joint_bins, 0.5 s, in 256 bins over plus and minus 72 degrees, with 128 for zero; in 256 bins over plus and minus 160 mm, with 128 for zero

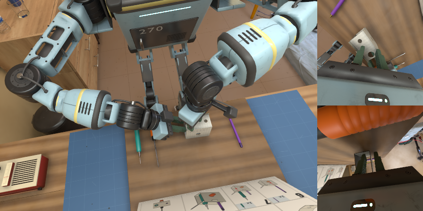R joints 111 39 -100 107 -72 31 -39, 472 -6 44, 0 77 -63, -100 -1 0, 23. L joints 138 14 -109 93 -73 75 -67, 502 26 113, 0 -1 -100, 63 -77 0, 33. Torso joints 354. Base. Camera 757 -80 665, -53 0 -85, 16 98 -9

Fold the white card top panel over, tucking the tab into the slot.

137 131 131 129 130 152 105 52 129 128 127 128 129 127 128 75 128 128 128 128
